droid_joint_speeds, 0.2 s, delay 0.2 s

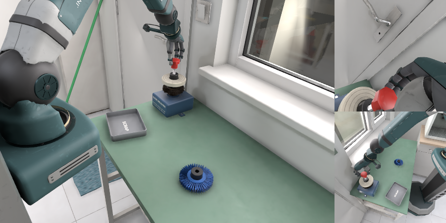R joints -8 40 92 11 0, 699 110 236, 0 0 -100, 99 15 0, 39, tips 16 20 124, 21 74 125, 4 73 125. Torso joints 711. Camera -122 -455 625, 68 49 -55, 60 -80 3

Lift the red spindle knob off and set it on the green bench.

[0.14, -0.34, 0.75, -0.41, -0.02, 0.76, 0.000, 0.000, 0.000, 0.000, 0.000, 0.000, 0.000, 0.000, 0.000, 0.000]
